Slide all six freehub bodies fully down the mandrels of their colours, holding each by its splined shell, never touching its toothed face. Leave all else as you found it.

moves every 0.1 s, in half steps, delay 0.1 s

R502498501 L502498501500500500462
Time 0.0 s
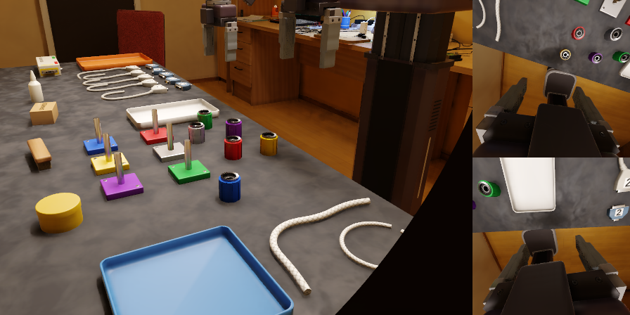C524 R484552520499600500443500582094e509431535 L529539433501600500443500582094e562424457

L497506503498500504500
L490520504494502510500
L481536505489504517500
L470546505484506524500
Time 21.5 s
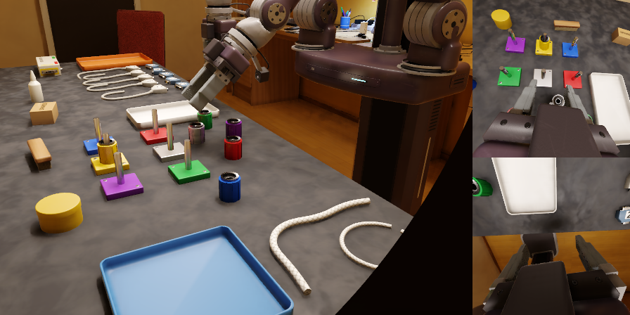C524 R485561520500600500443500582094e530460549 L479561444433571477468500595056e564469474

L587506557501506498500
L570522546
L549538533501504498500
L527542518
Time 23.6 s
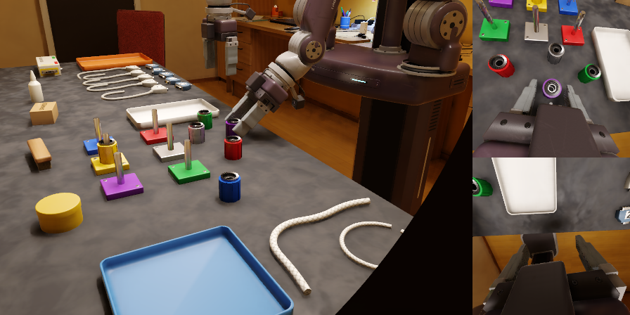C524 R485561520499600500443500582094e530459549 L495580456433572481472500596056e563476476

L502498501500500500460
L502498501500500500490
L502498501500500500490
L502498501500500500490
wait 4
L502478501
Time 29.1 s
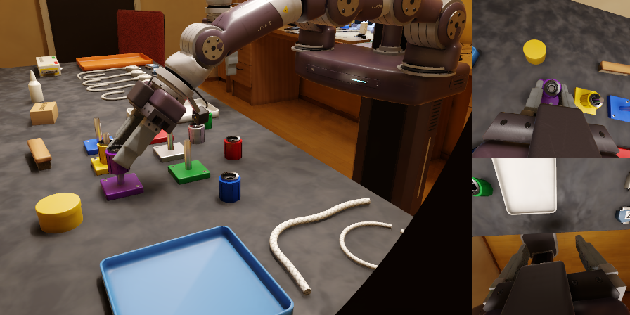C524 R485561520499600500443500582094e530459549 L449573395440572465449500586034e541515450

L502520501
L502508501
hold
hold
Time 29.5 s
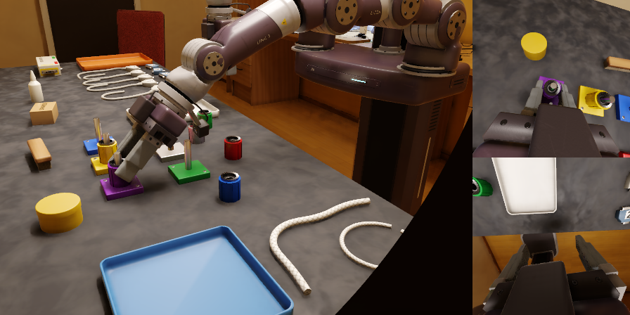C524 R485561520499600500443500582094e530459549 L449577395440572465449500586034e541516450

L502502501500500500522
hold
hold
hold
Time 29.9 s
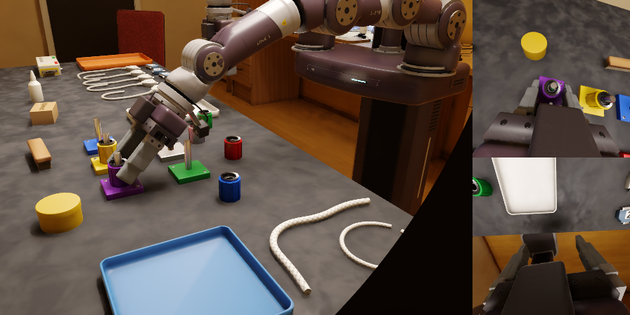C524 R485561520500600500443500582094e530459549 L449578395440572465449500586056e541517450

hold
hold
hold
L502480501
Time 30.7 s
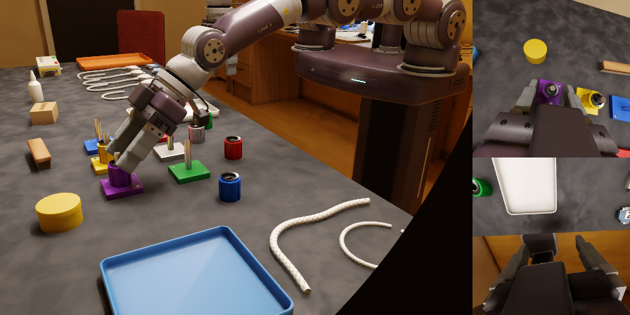C524 R485561520500600500443500582094e530459549 L450568395440572465449500586056e543506450

L578462489498492504500
L597482486498490504500
L600494483498490504500
L600500483497488503500
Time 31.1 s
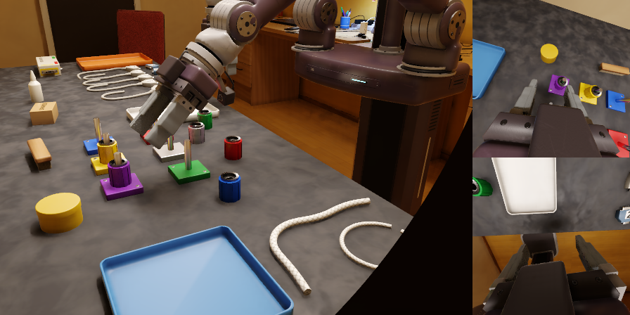C524 R485561520500600500443500582094e530459549 L467561392440569460444500583056e555488451

L600500483497486503500
L595502485497488503500
L587510484497488501500
L566526486499490502500
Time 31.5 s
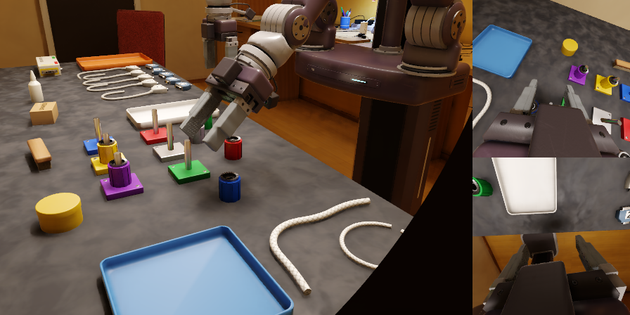C524 R485561520500600500443500582094e530459549 L487561390442566453437500578056e564479452

L545538490500494500500
L522538494
L509528499
L504514502
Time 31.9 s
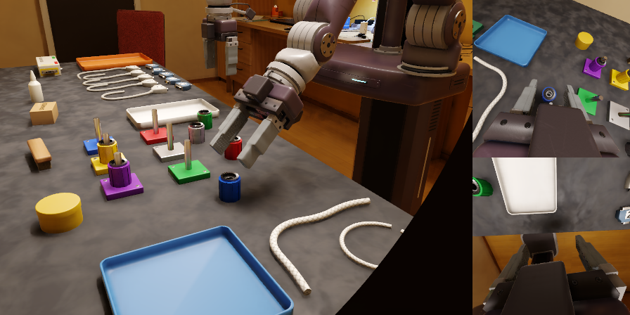C524 R485561520499600500443500582094e530459549 L495568388443566451434500575056e565481451

hold
hold
hold
L499514502
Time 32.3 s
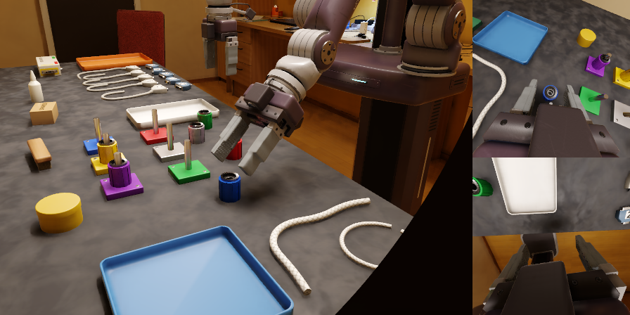C524 R485561520499600500443500582094e530459549 L495570388443566450434500575056e565482450

L498530504
L498540504
L501540503
L502530501
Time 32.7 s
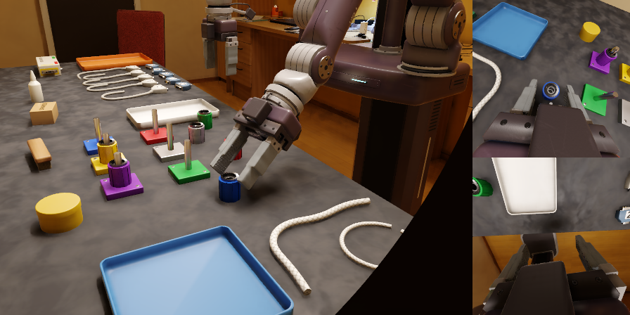C524 R485561520499600500443500582094e530459549 L495577388444566451434500575056e563486449

L504520502
L501508503
L501502503
hold
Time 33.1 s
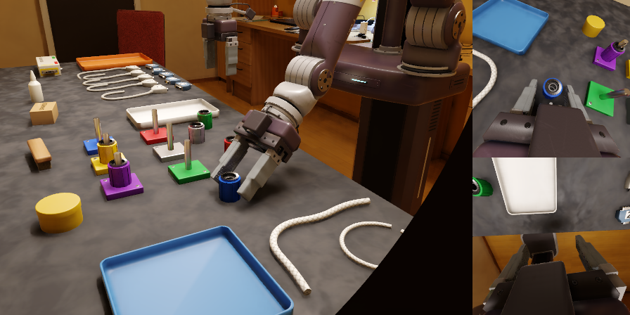C524 R485561520499600500443500582094e530459549 L495581388443566450434500575056e561490448

hold
L502498501500500500460
L502498501500500500460
L502498501499500502460
L502498501499500502466
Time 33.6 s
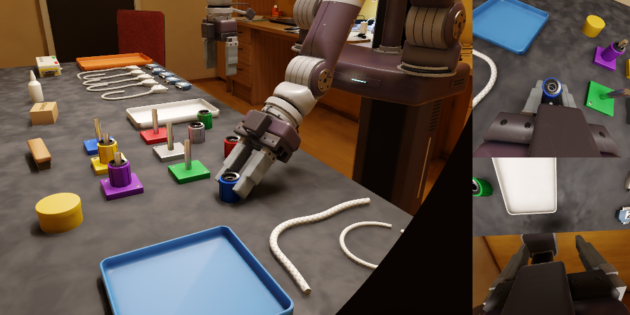C524 R485561520499600500443500582094e530459549 L495581388443566450434500575034e561490447

hold
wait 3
L502478501
L501456503
L498430504
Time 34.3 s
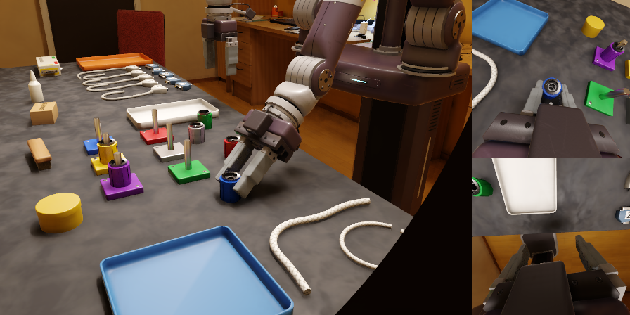C524 R485561520500600500443500582094e530459549 L495578388443565450434500575034e563487449

L493416506500502500500
L473422524501506498500
L448436541500512500500
L429464553500516500500
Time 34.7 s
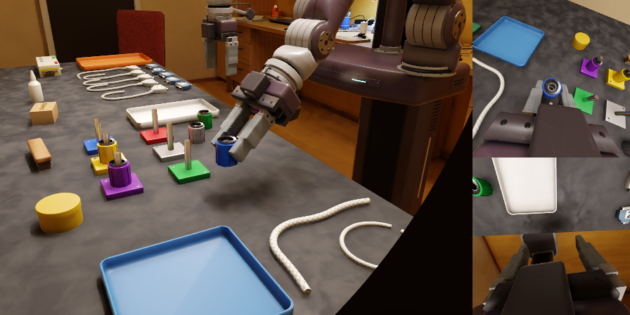C524 R485561520499600500443500582094e530459549 L492564391442566452436500577034e565479453

L418484562500518500500
L416496567499518502500
L415498569499518502500
L415496569499518502500
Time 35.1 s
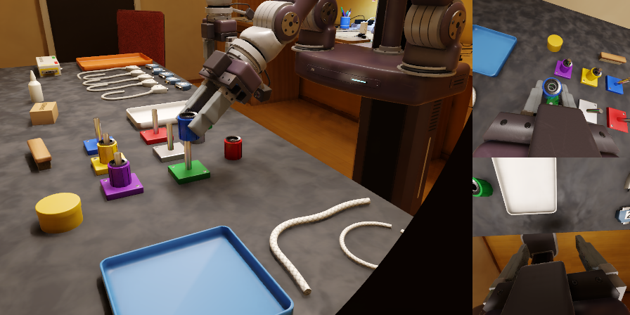C524 R485561520499600500443500582094e530459549 L476560402437566459446500584034e559480457

L417496570499518502500
L417496570499516502500
L417498570500516500500
L417498570500516500500
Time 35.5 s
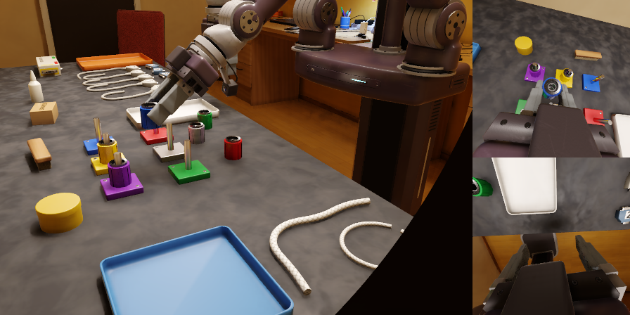C524 R485561520499600500443500582094e530459549 L455560418432566468458500591034e548488463

L418498568499516502500
L419498566499514502500
L422498563501514503500
L432498554501512503500
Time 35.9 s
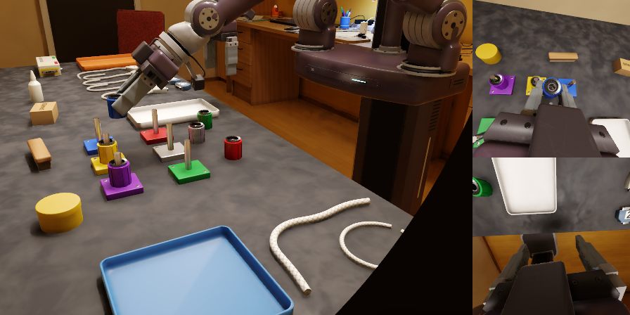C524 R485561520499600500443500582094e530459549 L436560432429567476468500595034e539500467

L445502544499510502500
L467510528
L487518512
L498512504
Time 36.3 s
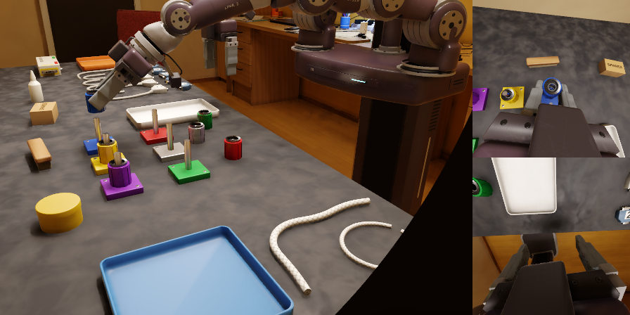C524 R485561520499600500443500582094e530459549 L426562440428566480474500596034e534512470

hold
hold
hold
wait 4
L505496498
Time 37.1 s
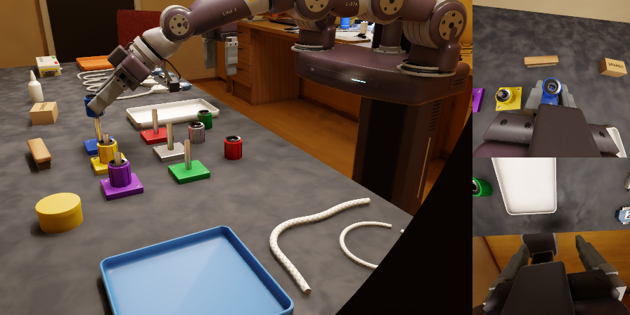C524 R485561520500600500443500582094e530459549 L426563440428566480474500596034e534512470

hold
hold
L502498501
hold
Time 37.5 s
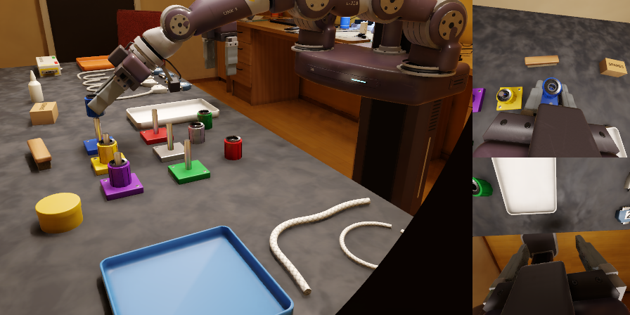C524 R485561520500600500443500582094e530459549 L426563440428566480474500596034e534512470

hold
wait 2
L503504499
L503512499
L503514499
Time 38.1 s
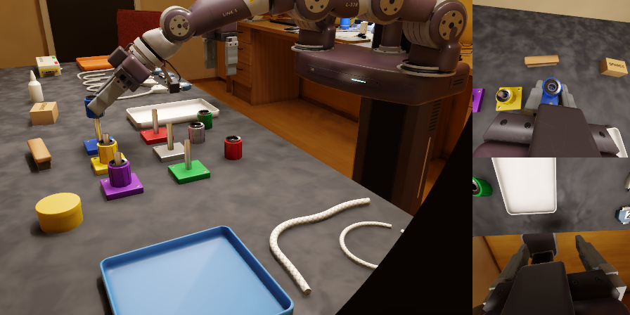C524 R485561520499600500443500582094e530459549 L426564439428566480474500596034e534512470

L502512501
L502510501
L502508501
L503506499
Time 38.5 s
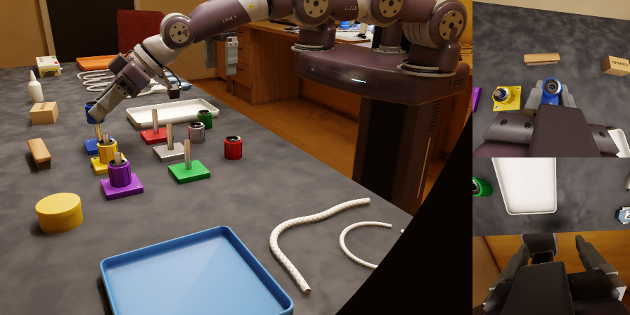C524 R485561520499600500443500582094e530459549 L426567439428566480474500596034e533515469

hold
hold
hold
L502512501
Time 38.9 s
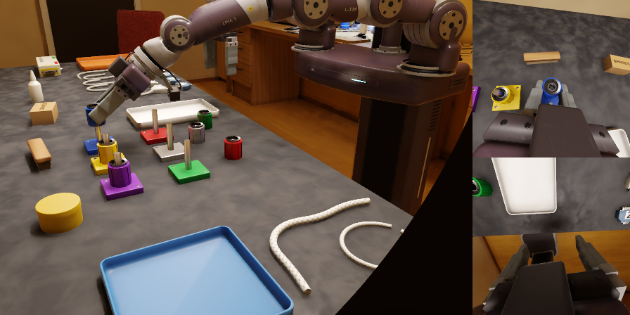C524 R485561520500600500443500582094e530459549 L426568439428566480474500596034e533515469

L502528501499500502500
L503538499
L502536501
L502532501
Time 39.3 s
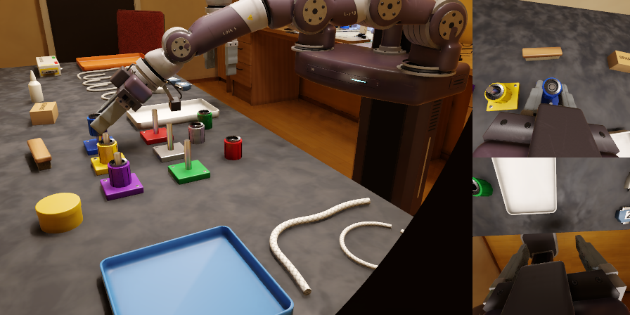C524 R485561520499600500443500582094e530459549 L426575439427566480474500596034e533520469

L502520501
L503508499
hold
hold
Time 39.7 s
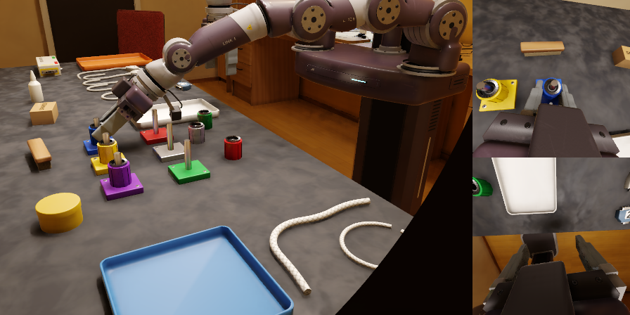C524 R485561520499600500443500582094e530459549 L426578439427566480474500597034e533522469

L502500501500500500522
hold
hold
hold
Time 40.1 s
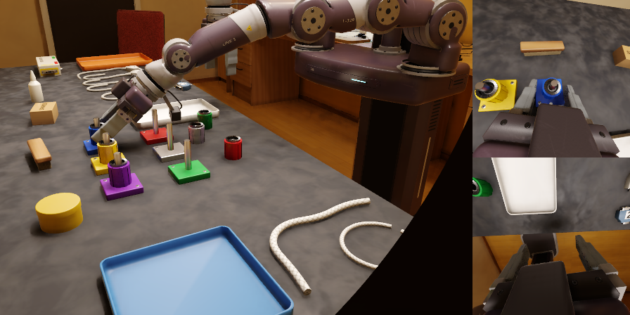C524 R485561520500600500443500582094e530459549 L426579439427566480474500597056e533523469

L504498500
hold
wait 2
L502478501
L504454502
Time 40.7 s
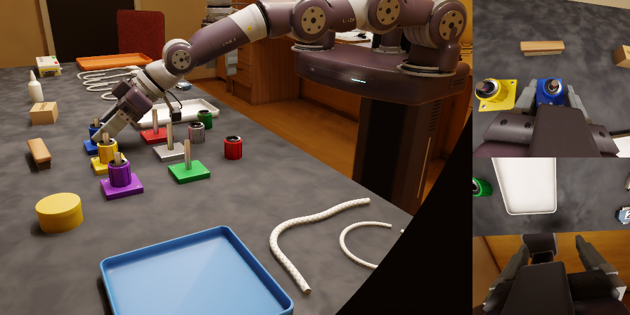C524 R485561520499600500443500582094e530459549 L426579439427566480474500597056e533522469

L509430504
L518420509501502498500
L544436525503502493500
L572460540503504486500
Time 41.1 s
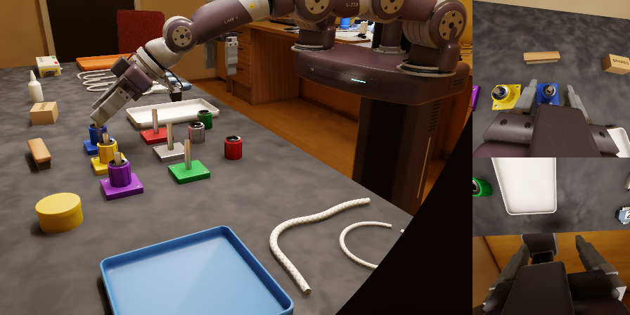C524 R485561520500600500443500582094e530459549 L427566440427566480474500597056e534511470

L587482551504506484500
L595496554505506483500
L595504554503504482500
L593504553503506482500
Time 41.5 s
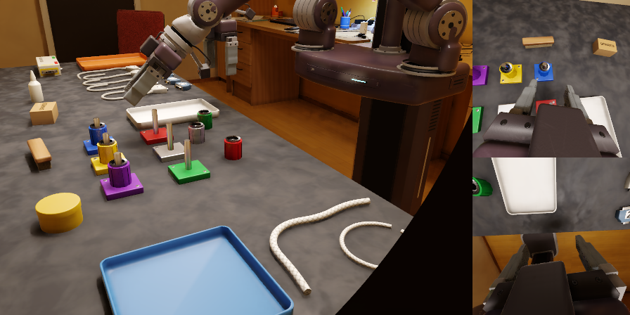C524 R485561520500600500443500582094e530459549 L444561450433573485478500597056e544489474

L592504555503508482500
L595504554504508480500
L591504552504506480500
L583508549503506482500
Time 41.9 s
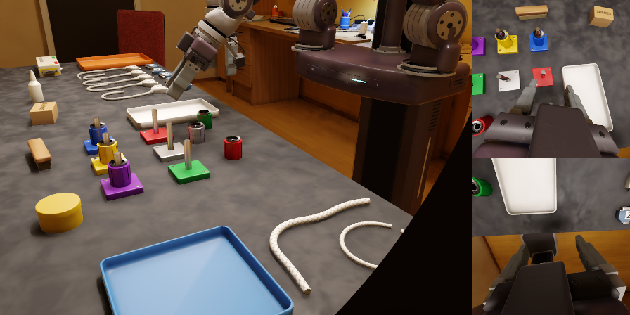C524 R485561520500600500443500582094e530459549 L466561464443582490483500599056e557474481

L566524538503506486500
L547536528502506490500
L526538515
L510528506
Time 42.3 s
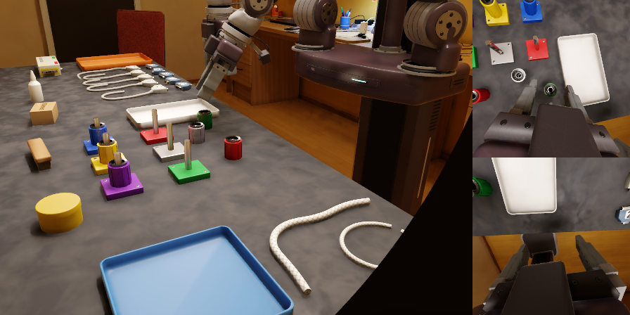C524 R485561520500600500443500582094e530459549 L478567471450586493487500599056e560472483

L504514502
hold
hold
L500516500
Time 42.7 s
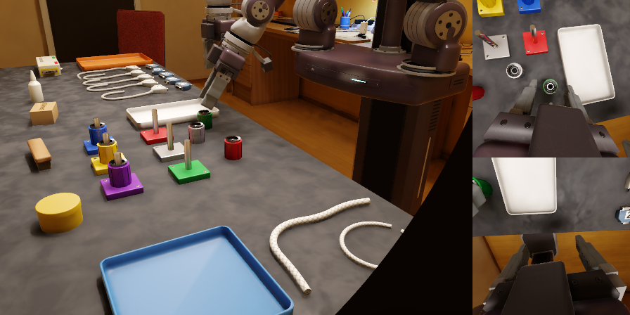C524 R485561520499600500443500582094e530459549 L479570471450587493487500599056e559473483

L497532501
L497542501
L502544501
L502534501
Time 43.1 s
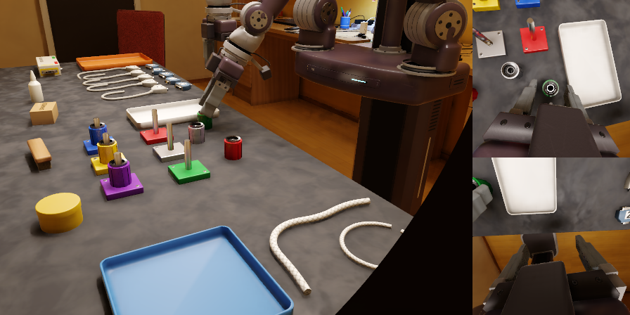C524 R485561520499600500443500582094e530459549 L478578472451587493487500599056e555478482

L502522501
hold
L503502499
hold
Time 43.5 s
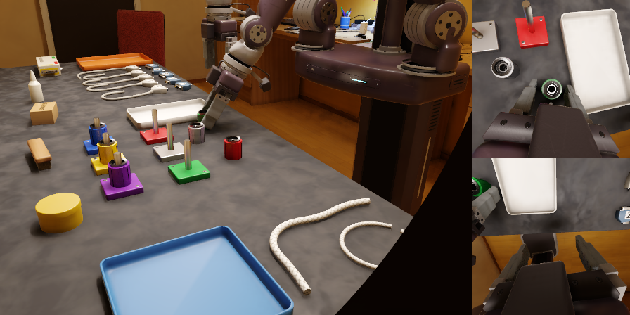C524 R485561520499600500443500582094e530459549 L478582472450587493487500599056e553480482

hold
L502498501500500500460
L502498501500500500460
L502498501500500500464
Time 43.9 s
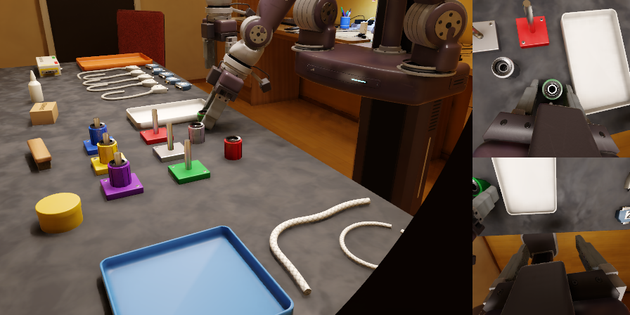C524 R485561520499600500443500582094e530459549 L478582471450587493487500599036e553480482

hold
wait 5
L501498503
hold
hold
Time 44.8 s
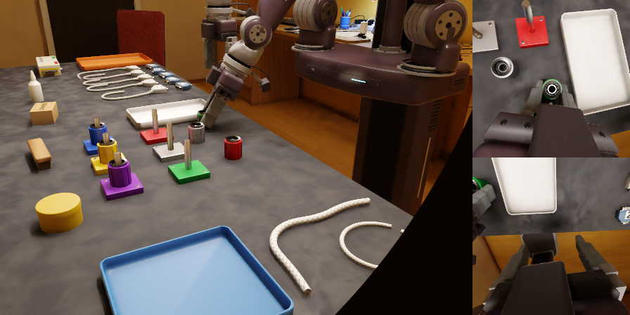C524 R485561520499600500443500582094e530459549 L478582472451587493487500599034e553480482

hold
L502478501
L503454499
L503432499
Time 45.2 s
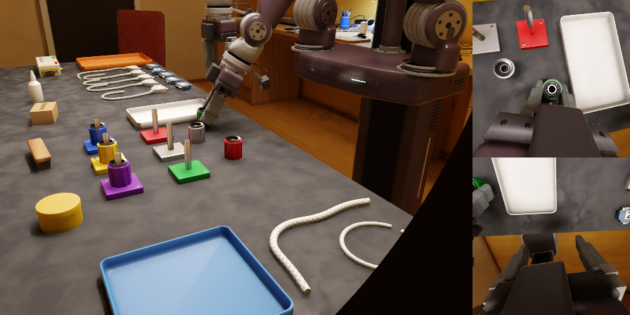C524 R485561520500600500443500582094e530459549 L478578472451587493487500599034e555477482

L501416492500498500500
L502422464500492500500
L500438433500486500500
L496466410500480500500
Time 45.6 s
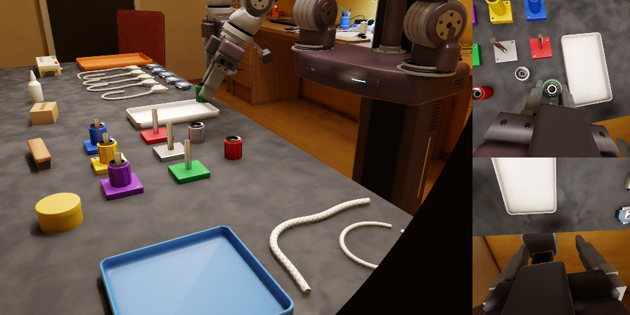C524 R485561520500600500443500582094e530459549 L478562464451587491482500598034e561470480

L496486399500478500500
L496496394499478502500
L498498395497480501500
L498498393497480501500
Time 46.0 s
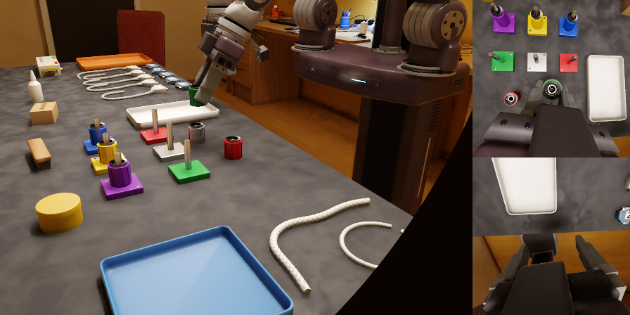C524 R485561520499600500443500582094e530459549 L477561442453587484467500594034e560473472

L498496393499480502500
L498498395499480502500
L498498400497482501500
L500500411498484499500
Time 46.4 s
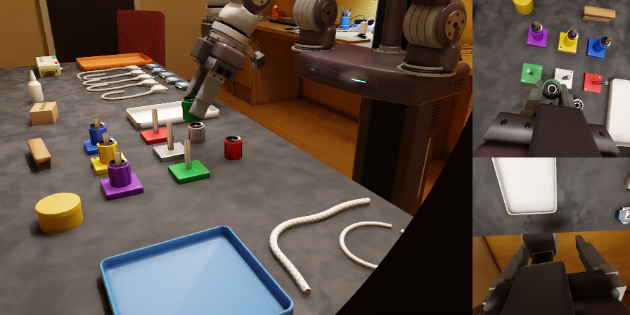C524 R485561520499600500443500582094e530459549 L477561422455587479456499590034e558476464

L499502428498488499500
L500510457497492501500
L501518481
L502512494499498502500
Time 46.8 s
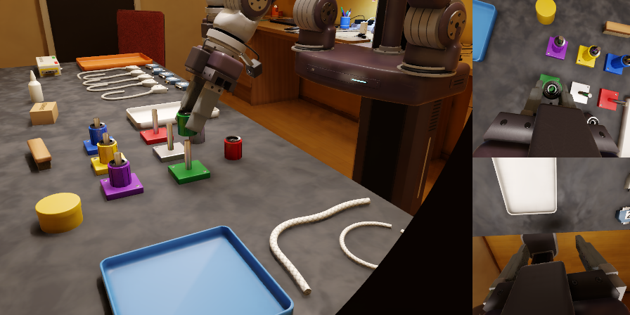C524 R485561520499600500443500582094e530459549 L476563410457587475449500586034e555482457

hold
hold
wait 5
L499502502
L497508503
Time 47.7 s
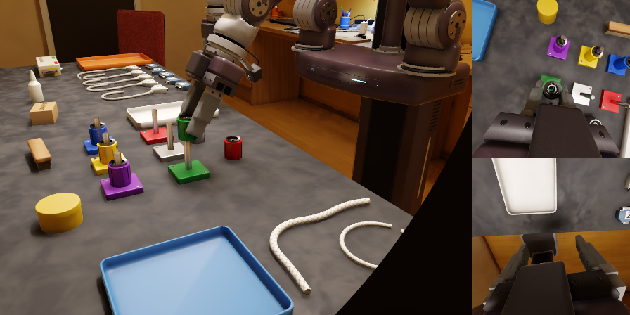C524 R485561520499600500443500582094e530459549 L477564409457587474448500586034e555483457

L499510502
L502508501
L502506501
L502506501
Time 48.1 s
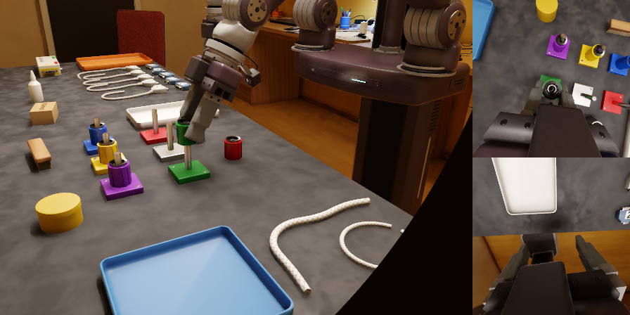C524 R485561520499600500443500582094e530459549 L476567409457587474448500586034e554485456

L502506501
L502506501
hold
L501500503
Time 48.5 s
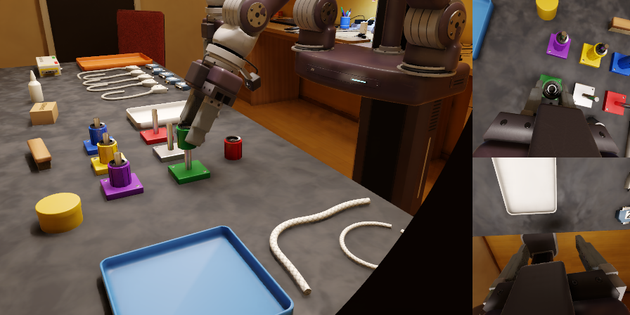C524 R485561520499600500443500582094e530459549 L476569409457587474448500586034e554485456

hold
hold
L502512501
L502528501
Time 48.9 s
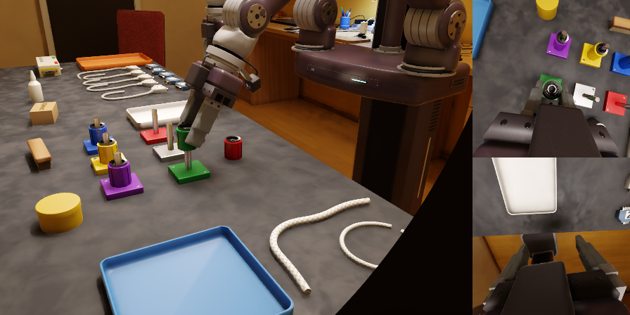C524 R485561520499600500443500582094e530459549 L476569409457586474448500586034e553485456

L502538501
L501540503
L501532503
L501520503
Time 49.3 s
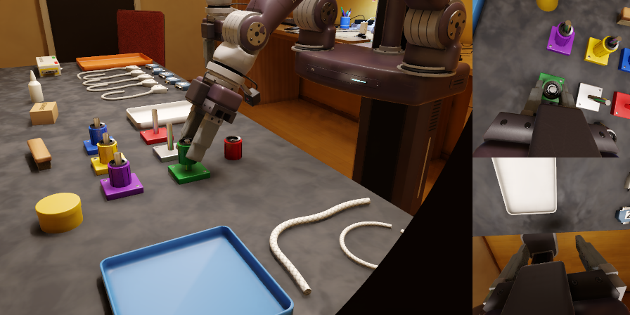C524 R485561520499600500443500582094e530459549 L476578409457587474448500586034e551491455

hold
L501502503
hold
hold
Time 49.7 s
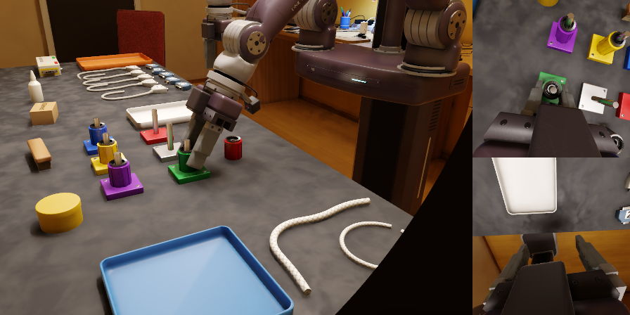C524 R485561520499600500443500582094e530459549 L476579409457586474448500586034e551491455

L502502501500500500522
hold
hold
hold
hold
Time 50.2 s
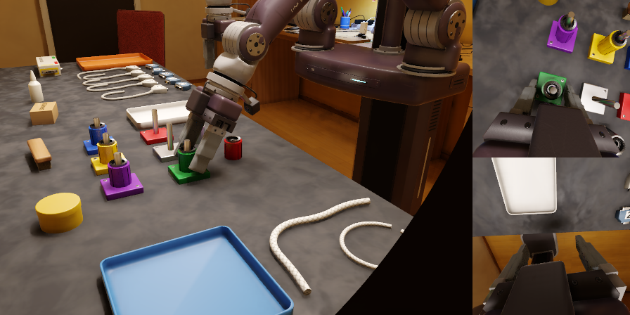C524 R485561520499600500443500582094e530459549 L476580409457586474448500586056e551491455

hold
hold
L502478501
L501454503
L506430507
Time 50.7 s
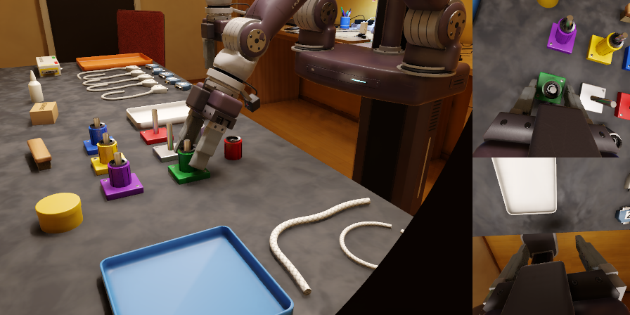C524 R485561520500600500443500582094e530459549 L476575409457586474448500586056e552489456

L515420515500502500500
L539438536501504498500
L561464557501504498500
L570486566500504500500
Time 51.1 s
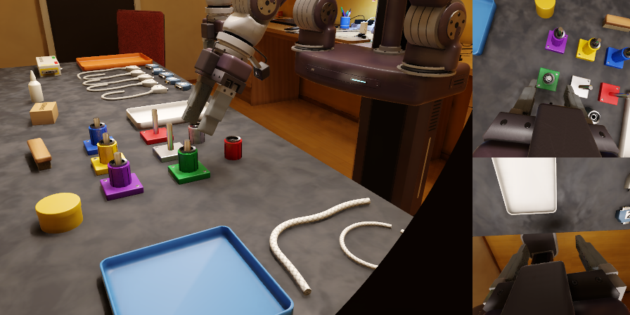C524 R485561520500600500443500582094e530459549 L482563415456586475450500587056e557479459

L570500566501506498500
L556520553
L539536538503504499500
L520538519
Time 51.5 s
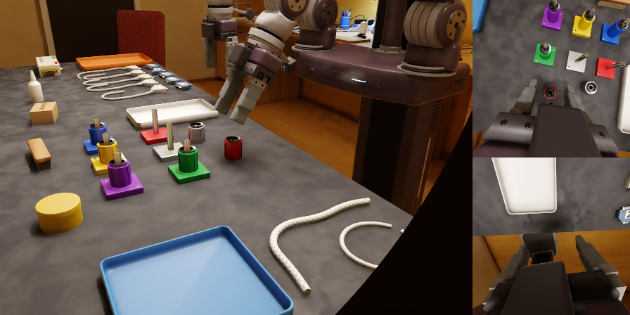C524 R485561520500600500443500582094e530459549 L495566428455586476453500588056e567470467

L508530506
L504516502
hold
hold
